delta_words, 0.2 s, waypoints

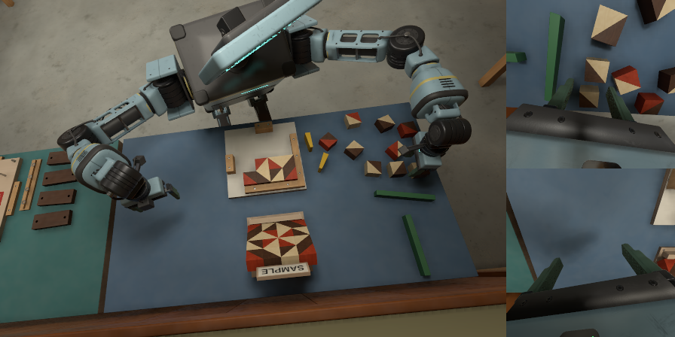R -366 766 221, 0 100 1, 95 0 32, 110. L 452 853 353, -2 100 -1, 7 1 100, 61. Base. Camera 937, -8 92 39, 100 9 0

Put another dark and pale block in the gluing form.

R right 0 L right 41 down 4 near 1 ccw 9 B500500500
